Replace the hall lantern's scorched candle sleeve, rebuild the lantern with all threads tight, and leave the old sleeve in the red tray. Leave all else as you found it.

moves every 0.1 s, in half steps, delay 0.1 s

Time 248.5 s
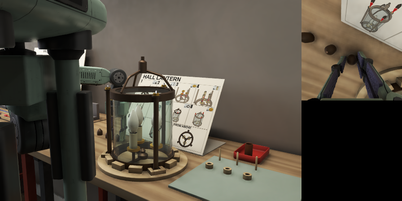C511 R468589524500600500596500473029e388522483

hold
hold
hold
hold
R502486499500496500500
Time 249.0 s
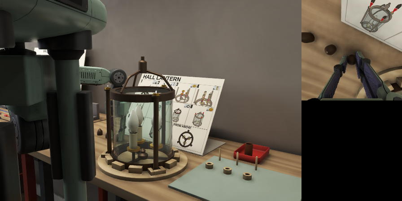C511 R468589524500600500596500473023e388522483

R506466498500492500500
R519442492500480500500e512476499
R532424489500466500500e521486508
R543410483500454500500e532476509
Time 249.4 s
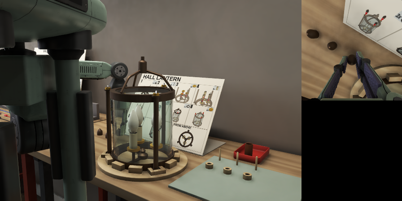C511 R470581523500600500599500483023e389519482

R550400479500448500500e539478514
R553394476500444500500e547466511
R553396474498444501500e551454504
R554396470498444501500e554458505
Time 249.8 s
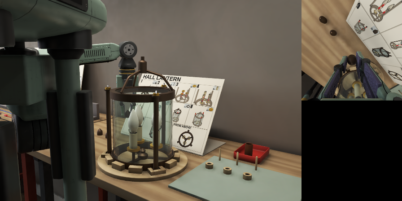C511 R480560518500600500598500521023e396514484

R554396465500444500500e554456501
R554398463500446500500e557462502
R555404459500446500500e560460497
R563410450500444500500e567468501
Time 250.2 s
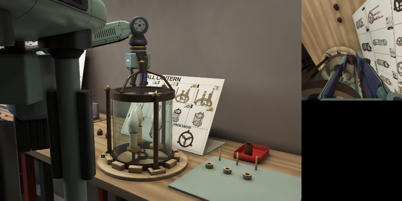C511 R492538511500600500582500557023e408504485

R568420447500444500500e572464496
R575434443500446500500e574464491
R577448442500450500500e576476495
R565464450500460500500e567492501
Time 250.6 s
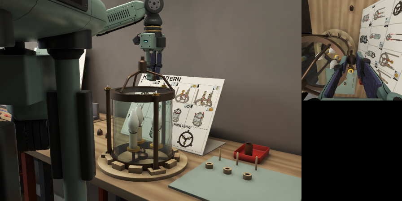C511 R506523499500600500554500584023e422497483

R544478466500472500500e547500503
R520490484500484500500e523502502
R507496494
hold
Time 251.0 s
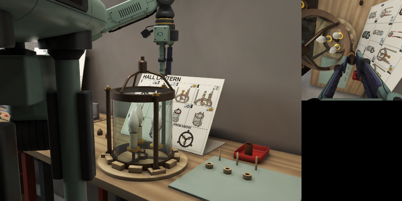C511 R514519493499600500538500592023e433496483

hold
R500512500
R501526498
R501532498
R500530500
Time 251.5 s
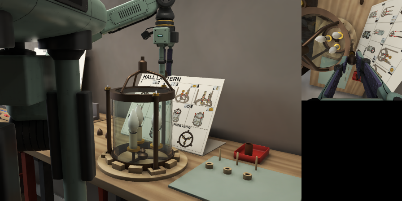C511 R514521493500600500538500592023e432497484

R500522500
R500514500
R500506500
hold
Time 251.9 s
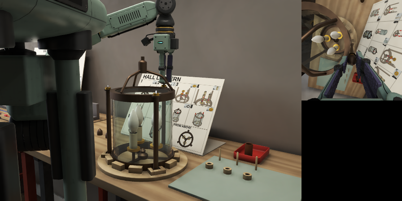C511 R514526493500600500538500592023e431498485

hold
R500502500499546498500
R500502500499594498500
R500502500500616500500e517544528
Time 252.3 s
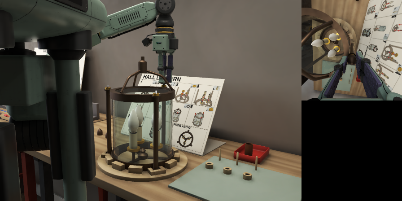C511 R514526493500600500556500583023e431499486

R500502500500618500500
R500502500500616500500e510524514
R500502500500616500500e503508503
R500502500500620500500e500502500
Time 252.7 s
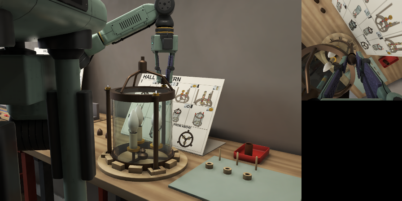C511 R514526493500600500599500513023e434507490

R500502500500618500500e501502502
R500502500500618500500e501500502
R500502500500620500500e500500500
R500502500498616501500e500500500
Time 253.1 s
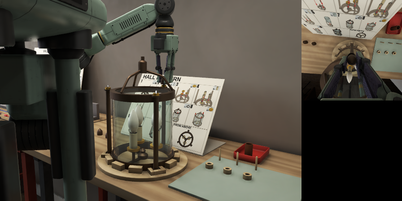C511 R514526493500600500576500435023e434507490

R500502500498616501500e500500500
R500502500500618500500e500500500
R500502500500618500500e500502500
R500502500500616500500e501502502
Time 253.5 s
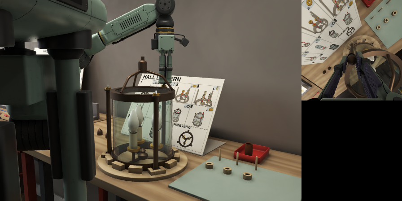C511 R514526493500600500502500400023e434507490

R500502500500618500500e501502502
R500502500500618500500e500500500
R500502500500616500500e500500500
R500502500500618500500e500500500
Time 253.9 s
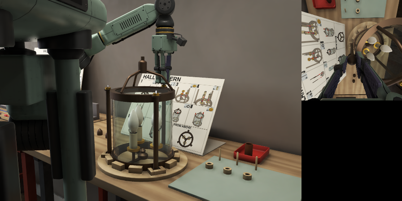C511 R514526493500600500427500432023e434507490

R500502500500616500500e500500500
R500502500500616500500e500500500
R500502500500616500500e500500500
R500502500500616500500e500500500
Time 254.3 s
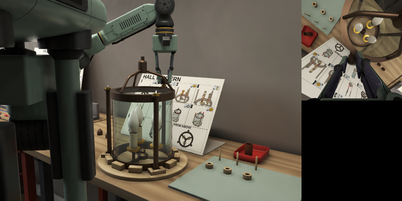C511 R514526493500600500400500508023e434507490

R500502500500618500500e500500500
R500502500500616500500e500500500
R500502500500608500500e502500501
R500502500500572500500
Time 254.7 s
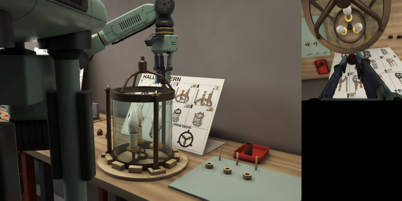C511 R514526493500600500438500579023e434507490

R500502500500530500500
hold
hold
R500500500500500500500
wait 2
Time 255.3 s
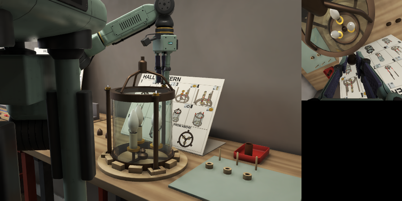C511 R514526493500600500458500591023e434507491

hold
R500500500500500500510
R500500500500500500508
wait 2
R500500500500496500500
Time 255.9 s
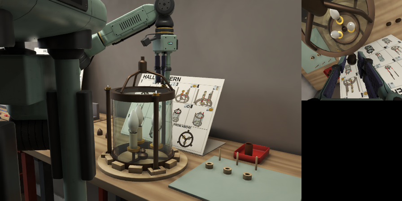C511 R514526493500600500458500591031e434507491

R500500500500462500500
R500502500500418500500
R501502502501388502500
R501500502500382500500e484454473
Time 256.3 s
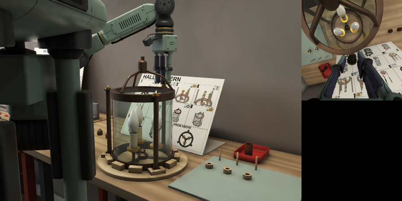C511 R514526493500600500435500576031e433505490

R501498502500384500500e489472482
R500498500500384500500e495484489
R500500500500380500500e499500498
R500500500500382500500e498500499
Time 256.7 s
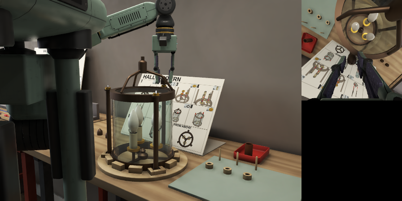C511 R514526493500600500400500502031e431499486

R500500500500384500500e498498499
R500500500500382500500e500500500
R500500500500384500500e501504504
R500500500500382500500e501502502
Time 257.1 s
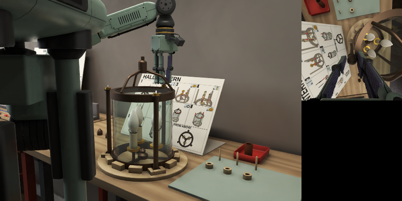C511 R514526493500600500431500427031e431499486

R500500500500384500500e501502502
R500500500500382500500e499498498
R500500500500382500500e500500500
R498500501501382502500e499498498
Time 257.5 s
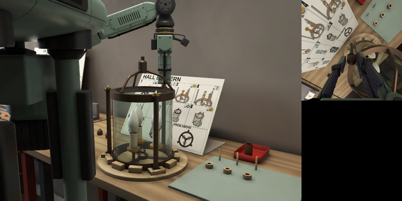C511 R514526493500600500508500400031e431499486

R500500500500382500500e500500500
R500500500500382500500e501504504
R500500500500382500500e501502502
R500500500500384500500e499498498
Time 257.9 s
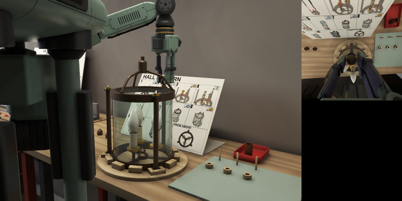C511 R514526493500600500580500440031e431499486

R500500500500384500500e500500500
R500500500500384500500e499496498
R500500500500380500500e502500501
R500500500500382500500e502498499
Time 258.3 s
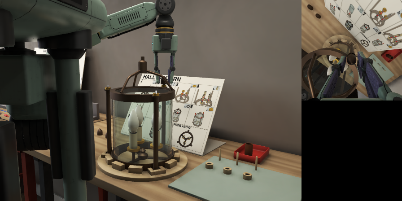C511 R514526493500600500598500518031e431499486

R500500500500384500500e501496498
R500500500500386500500
R500500500500422500500
R500500500500464500500
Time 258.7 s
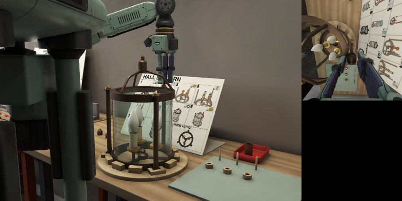C511 R514526493500600500553500585031e430497484

hold
hold
R500500500500500500488
hold
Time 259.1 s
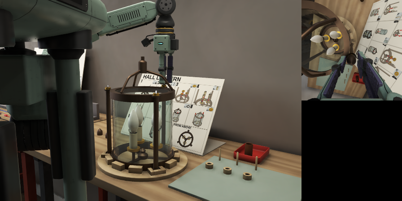C511 R514526493500600500538500592032e430495483

hold
hold
hold
R501500502500500500495
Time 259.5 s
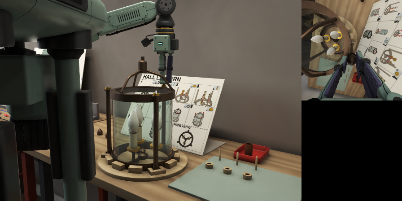C511 R514526493500600500538500592023e430495483

R501500502500504500500
R501500502500538500500e506520515
R501500502500582500500
R501500502500610500500
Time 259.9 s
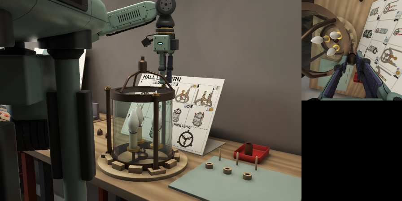C511 R514526493500600500547500588023e430497484

R501500502499616498500
R501500502499616498500
R501500502500620500500
R502500501500620500500e509518510
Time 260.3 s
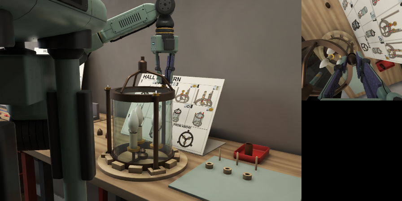C511 R514526493500600500596500529023e433504489

R502500499499620498500e501504502
R502500499499616498500e498500501
R500500500500620500500e500502500
R500500500500620500500e500502500
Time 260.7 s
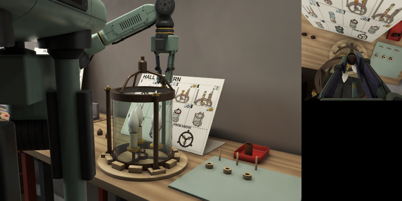C511 R514526493500600500585500448023e434507490

R500500500499616498500e500500500
R502500499500616500500e500500500
R502500499500616500500e500500500
R500500500498620501500e500500500
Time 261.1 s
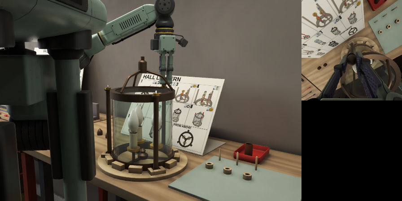C511 R514526493500600500518500402023e434507490

R500500500498616501500e500500500
R500500500498614501500e500500500
R500500500500616500500e500500500
R500500500500618500500e500500500
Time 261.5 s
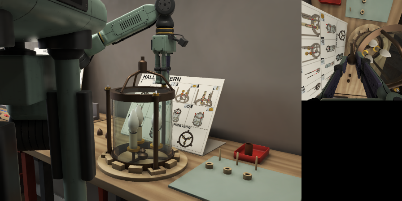C511 R514526493500600500438500421023e434507490

R500500500498618501500e502500501
R500500500500618500500e502500501
R500500500500618500500e502500499
R500500500500616500500e502500499
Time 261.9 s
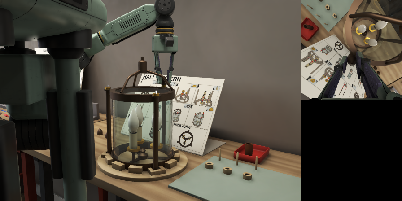C511 R514526493500600500400500494023e434507491

R500500500500618500500e500498500
R500500500500616500500e500498500
R500500500500612500500e500500500
R501500502500578500500
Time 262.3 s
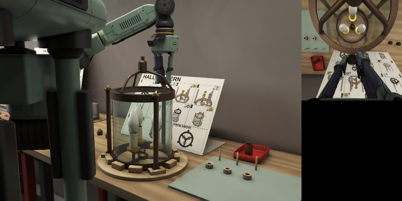C511 R514527493500600500428500570023e434507491

R501500502500536500500
hold
hold
R501500502502498499510
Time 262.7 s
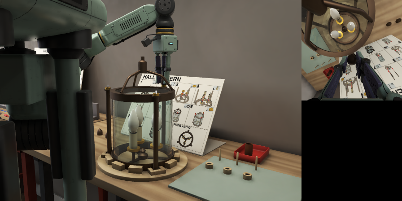C511 R514527493500600499458500591023e435508491

R501500502502498499508
hold
R499500498500500500500
R499500498500498500500
